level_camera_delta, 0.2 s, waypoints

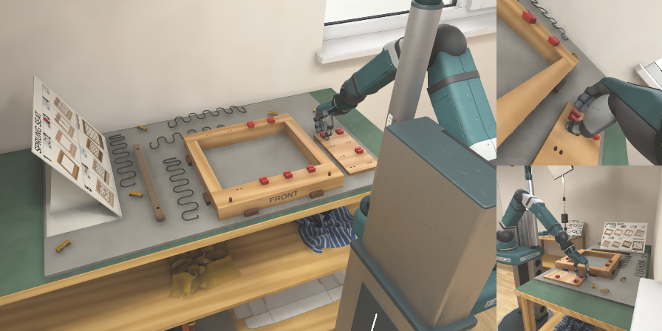R 244 788 1211, 0 100 0, -35 0 94, 32, tips 15 23 124, 21 70 125, 4 70 125. Base. Camera 830, -1 61 79, 100 1 0

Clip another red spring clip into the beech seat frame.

R500500500500500500493t500504500i501497500m500495500 B500500500
